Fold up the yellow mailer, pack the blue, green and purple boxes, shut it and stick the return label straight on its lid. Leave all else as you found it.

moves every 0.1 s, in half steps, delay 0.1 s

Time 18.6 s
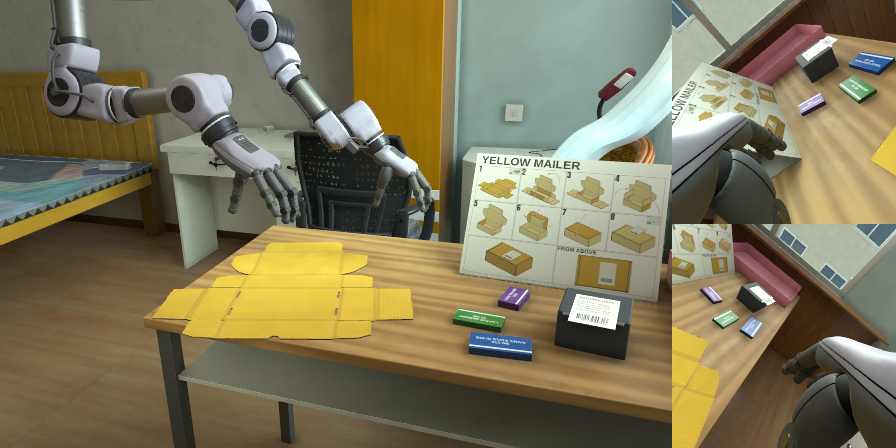C519 R462576489500600500593500464096t515488623i526605624m505606625r484606622l460602603e369530537 L531604578500600500407500536096t515512623i526395624m505394625r484394622l460398603e457505622

hold
Rm500498500
Rm500481499r501490501l500498501
Rm500456485r504458494l505476507
Rm500445462r505437467l511447495
Ri500499500m500460457r503450447l512440467
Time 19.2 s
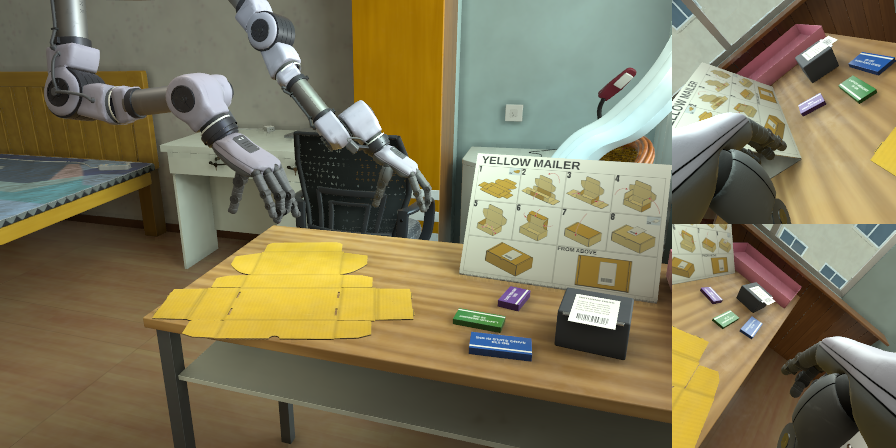C519 R462576489500600500593500464080t515488623i526605624m505560608r488561613l466573609e369530537 L531604578500600500407500536096t515512623i526395624m505394625r484394622l460398603e457505622

Rm500483470r501479458l507463454
Rr500497480l501491467
Ri500501500m500499494r500499493l499502485
Ri500499501m500500495r500500495l500501494
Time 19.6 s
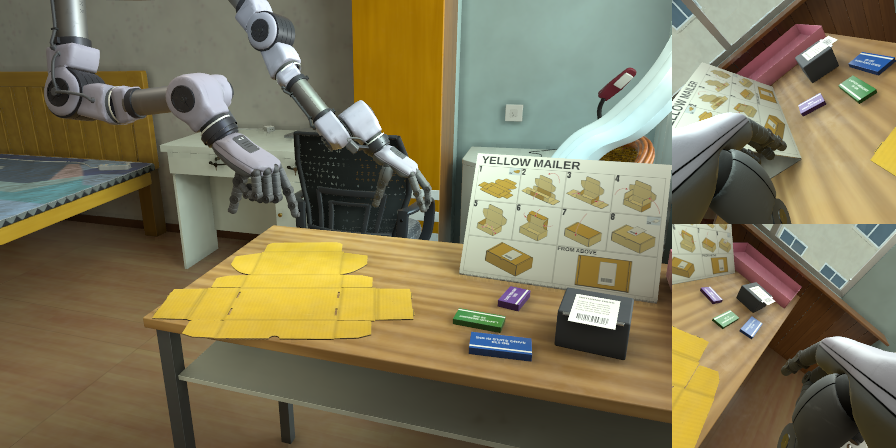C519 R462576489500600500593500464071t515488623i526605624m505543578r489539569l473538563e369530537 L531604578500600500407500536096t515512623i526395624m505394625r484394622l460398603e457505622

R490502513500494500500t500503501i499492501 L505498515500494500500
R477506533501488498500t500507501i499488501 L509496537498488499500
R463510548501482498500t500510501i499488500l500500499 L507496552498484499500
R461510551501480498500t500511500i499490495 L505496556499482497500
